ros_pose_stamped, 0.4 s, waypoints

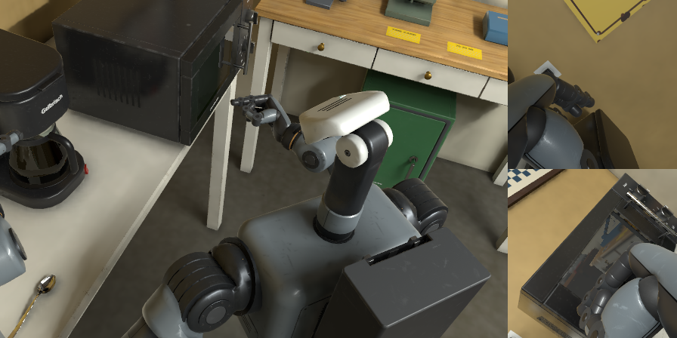R 488 -43 184, 47 88 3, 88 -48 6, 0, tips 26 43 82, 24 48 124, 6 44 75, -13 40 67. L 340 472 370, 86 -51 0, -51 -86 4, 96, tips 17 13 122, 29 -106 124, 6 -107 125, -18 -107 121. Camera -300 401 877, 59 -39 -70, -45 -89 11
right_pose: {position: {x: 0.4880, y: -0.0429, z: 0.1844}, orientation: {x: -0.586, y: -0.373, z: -0.628, w: 0.351}}
right_gripper: {position: 0.0000}
right_thumb: {thumb_x: 0.0256, thumb_y: 0.0429, thumb_z: 0.0824}
right_index: {index_x: 0.0235, index_y: 0.0479, index_z: 0.1241}
right_middle: {middle_x: 0.0056, middle_y: 0.0439, middle_z: 0.0754}
right_ring: {ring_x: -0.0131, ring_y: 0.0405, ring_z: 0.0667}
left_pose: {position: {x: 0.3400, y: 0.4719, z: 0.3699}, orientation: {x: 0.686, y: -0.171, z: 0.679, w: 0.199}}
left_gripper: {position: 0.0960}
left_thumb: {thumb_x: 0.0168, thumb_y: 0.0126, thumb_z: 0.1220}
left_index: {index_x: 0.0291, index_y: -0.1059, index_z: 0.1235}
left_middle: {middle_x: 0.0056, middle_y: -0.1069, middle_z: 0.1246}
left_ring: {ring_x: -0.0180, ring_y: -0.1070, ring_z: 0.1210}

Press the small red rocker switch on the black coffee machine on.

right_pose: {position: {x: 0.4949, y: 0.0327, z: 0.1508}, orientation: {x: -0.578, y: -0.538, z: -0.555, w: 0.262}}
right_thumb: {thumb_x: 0.0248, thumb_y: 0.0437, thumb_z: 0.0808}
right_index: {index_x: 0.0235, index_y: 0.0473, index_z: 0.1238}
right_middle: {middle_x: 0.0056, middle_y: 0.0439, middle_z: 0.0752}
right_ring: {ring_x: -0.0130, ring_y: 0.0405, ring_z: 0.0666}
left_pose: {position: {x: 0.3403, y: 0.4718, z: 0.3700}, orientation: {x: 0.686, y: -0.171, z: 0.679, w: 0.199}}
